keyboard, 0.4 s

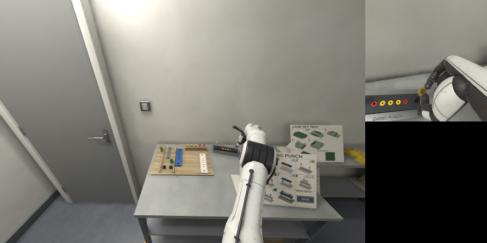R 473 658 833, -20 96 19, 65 -1 76, 4, tips 24 48 155, 25 83 157, 9 64 89, -15 61 80, -31 59 72. Base. Camera 756, 0 46 89, 100 0 0

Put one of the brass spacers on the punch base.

> f4 w1 x4 index 0 1 1
